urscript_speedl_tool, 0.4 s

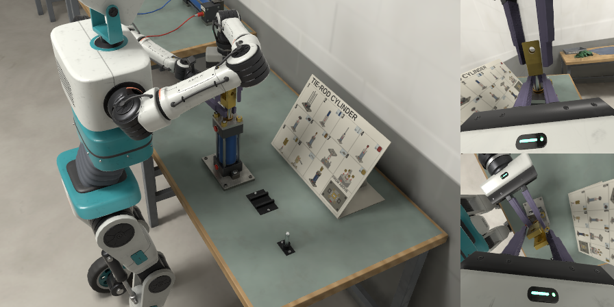R 0 966 1402, 0 100 0, 100 0 -1, 58. L 1 1020 1402, 60 9 -79, -80 0 -60, 24. Base. Camera 1278, 0 65 76, 100 -1 0

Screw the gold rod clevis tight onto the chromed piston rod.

speedl(in_tool([0.001, 0.000, 0.001, 0.00, -0.01, -2.15]), a=5) # right
rq_move(140) # right
speedl(in_tool([0.000, 0.000, 0.000, 0.00, 0.00, 0.00]), a=5) # left
rq_move(255) # left
set_base([0.000, 0.000, 0.000])
